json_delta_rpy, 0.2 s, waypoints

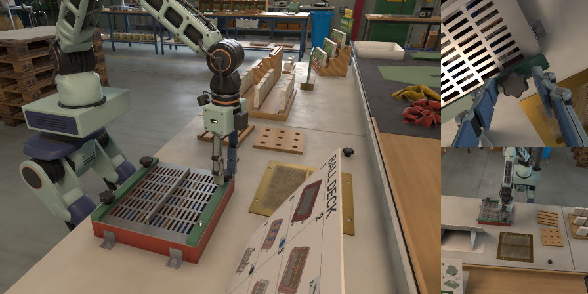R 570 -143 91, 0 1 -100, 25 97 1, 50. Base. Camera 767 -768 500, -28 84 -46, 95 32 0

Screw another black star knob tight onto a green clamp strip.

{"arm": {"position": {"x": -0.1, "y": -0.1, "z": 0.1}, "grip": 0.07}}
